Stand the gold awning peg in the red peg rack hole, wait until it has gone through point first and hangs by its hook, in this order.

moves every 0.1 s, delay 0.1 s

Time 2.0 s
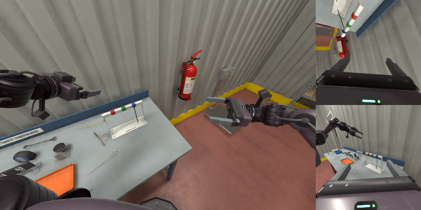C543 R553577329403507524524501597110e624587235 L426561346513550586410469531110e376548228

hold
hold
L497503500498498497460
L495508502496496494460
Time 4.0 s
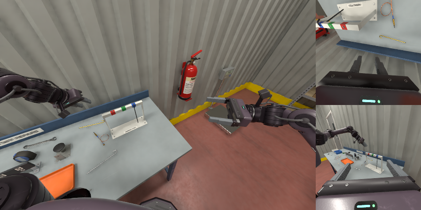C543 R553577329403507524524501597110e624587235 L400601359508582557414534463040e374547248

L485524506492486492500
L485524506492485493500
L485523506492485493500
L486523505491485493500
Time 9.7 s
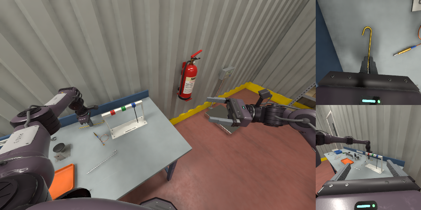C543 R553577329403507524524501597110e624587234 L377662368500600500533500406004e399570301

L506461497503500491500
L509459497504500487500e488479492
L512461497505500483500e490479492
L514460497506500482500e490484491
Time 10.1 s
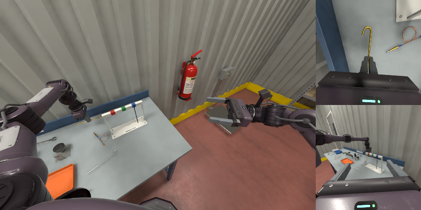C543 R553577329403507524524501597110e624587235 L379646368515599505533500406004e392562296

L517459497506500482500e491485490
L520459496506500482500e490483488
L523459495506500482500e488484486
L526458494506500482500e489489483
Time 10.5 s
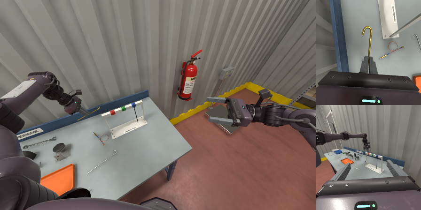C543 R553577329403507524524501597110e624587234 L387628368541590515533500406004e386555289

L528458493506500482500e488494482
L531459492506500483500
L533460492506500482500
L534461491506500482500
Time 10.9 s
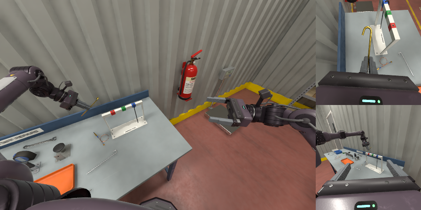C543 R553577329403507524524501597110e624587235 L399611365562575522533500406004e380554278

L535462492506500482500
L536465492506500482500
L536468491506500482500
L535472491506500482500
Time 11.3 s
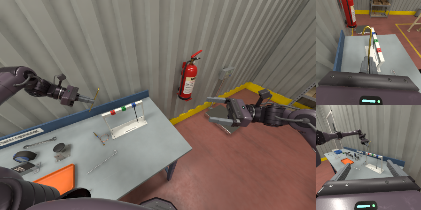C543 R553577329403507524524501597110e624587235 L414595363580553528533500406004e376554265

L534476491507500482500e494507472
L531480492507500482500
L527485493506499482500
L522492494506499482500
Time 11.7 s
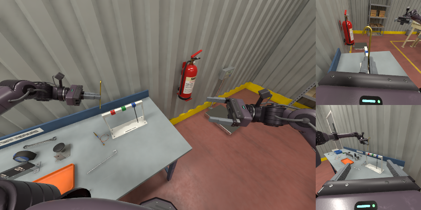C543 R553577329403507524524501597110e624587235 L428586360591528532533500406004e374557254

L517497495506499483500
L510501497505499487500
L505503498504500491500
L502503498502500494500
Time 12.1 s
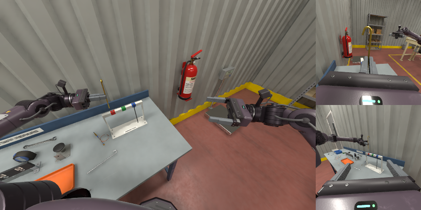C543 R553577329403507524524501597110e624587235 L434585358594505533533500406004e374562252

L501502499501500496500
hold
hold
hold
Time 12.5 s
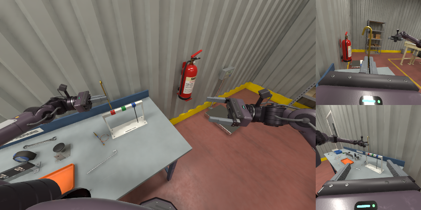C543 R553577329403507524524501597110e624587235 L435586358594500533533499406004e374562252

L500505498500500501506
L500510498
L500510499
L500508499
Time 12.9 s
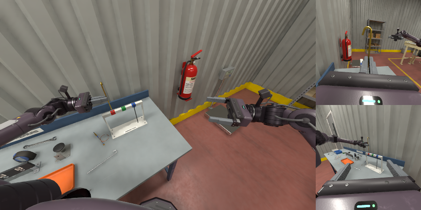C543 R553577329403507524524501597110e624587235 L434589358594501533533500406004e374562253

L501508498
L501508498
L500510499
L500514499
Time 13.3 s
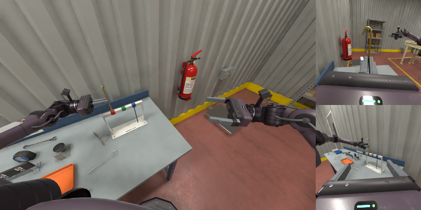C543 R553577329403507524524501597110e624587235 L434593358594501533533500406004e374562255

L501520498e501495515
L501524499501499500500e504490525
L500524499e507487535
L499519498e510489539
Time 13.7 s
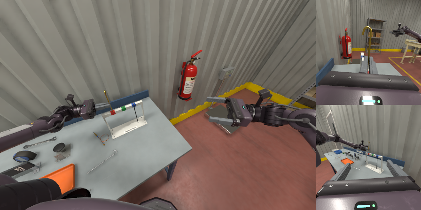C543 R553577329403507524524501597110e624587235 L434603359594501534534500406004e376559265

L500515498e510496532
L501510498e508500522
L501505498
hold
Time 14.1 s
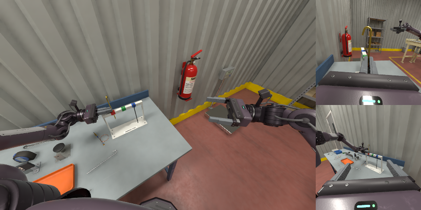C543 R553577329403507524524501597110e624587235 L434610358594501534534500406004e379558274

hold
hold
L501498498500500501510
hold
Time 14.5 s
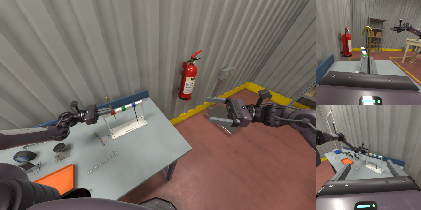C543 R553577329403507524524501597110e624587235 L434610358594501534534500406004e379558274

L501499498
hold
hold
hold
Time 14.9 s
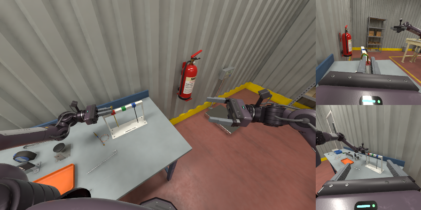C543 R553577329403507524524501597110e624587235 L434610358594501534534500406014e379558274

hold
L500498498
L498498497
L494498496
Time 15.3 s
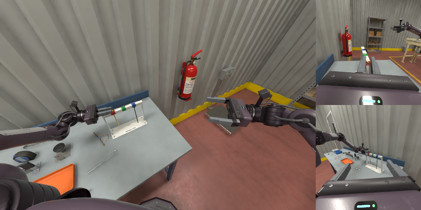C543 R553577329403507524524501597110e624587235 L434610358594501534534500406014e378558274

L491498494500501500540
L488498493500501500540e500503500
L485496493500500500540e499503496
L479494491500499500540e500503496
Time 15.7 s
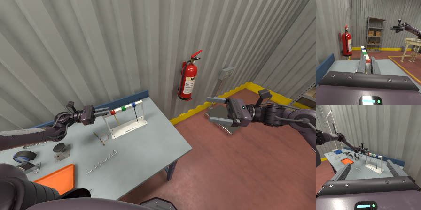C543 R553577329403507524524501597110e624587235 L429610356594501533533500406014e378559272

L475491489500500500540e501504500
Re499501503 L479492490500500500540e502506503
L488494494501500499540e503505504
L494496495500500499540
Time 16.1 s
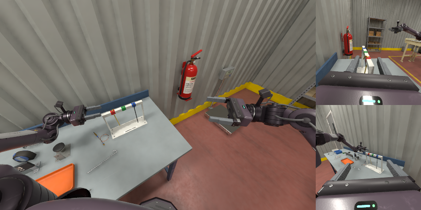C543 R553576329403507524524501597110e624587235 L419607353594501534534500406064e378560272

L496497496500501500539
L495496496
L495497496e500505498
L493497495e499505496
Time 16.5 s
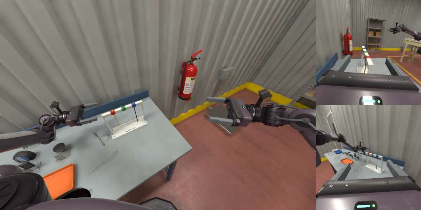C543 R553577329403507524524501597110e624588235 L416606352594501533533500406110e378562272

L493496496e500506494
L493497496e499507493
L493498496e499508494
L494496497e499505495
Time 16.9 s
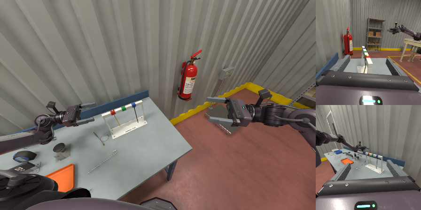C543 R553577329403507524524501597110e624587235 L414605351594501533533500406110e378564269

hold
hold
hold
hold
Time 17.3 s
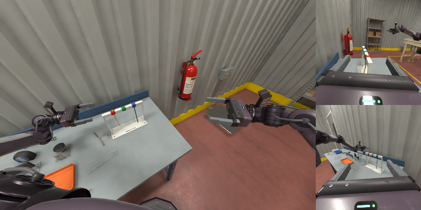C543 R553577329403507524524501597110e624587235 L412605350594501533533500406110e377565269

hold
hold
hold
hold
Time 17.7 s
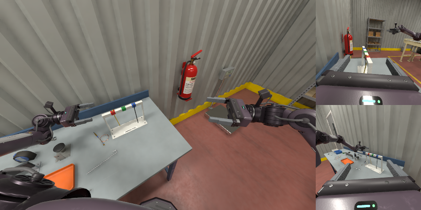C543 R553577329403507524524501597110e624587235 L412605350594501533533500406110e377565269

hold
hold
hold
hold
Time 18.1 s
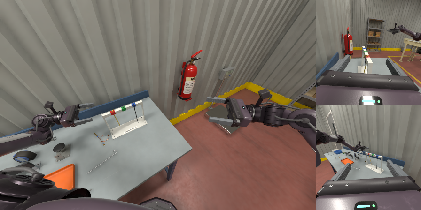C543 R553577329403507524524501597110e624587235 L412605350594501533533500406110e377565269

hold
hold
hold
hold
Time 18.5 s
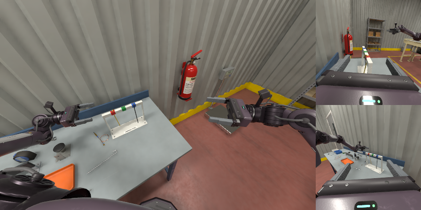C543 R553577329403507524524501597110e624587235 L412605350594501533533500406110e377565269

hold
hold
hold
hold
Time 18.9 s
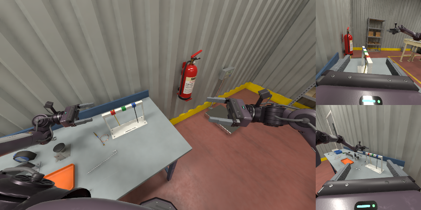C543 R553577329403507524524501597110e624587235 L412605350594501533533500406110e377565269

done
